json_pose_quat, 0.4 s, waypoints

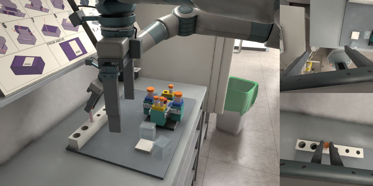R 864 -121 1027, 53 -13 -84, -24 -97 0, 21. L 635 205 1230, 0 0 -100, 0 -100 0, 128. Base. Camera 523 620 1484, 15 -88 -45, -99 -16 -2
{"right": {"position": [0.864, -0.121, 1.027], "rotation": [0.034, 0.953, -0.114, 0.280], "gripper": 0.021}, "left": {"position": [0.635, 0.205, 1.230], "rotation": [0.000, 1.000, 0.000, -0.001], "gripper": 0.128}, "base": [0.000, 0.000, 0.000]}

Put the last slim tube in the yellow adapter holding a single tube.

{"right": {"position": [0.862, -0.122, 1.077], "gripper": 0.017}}
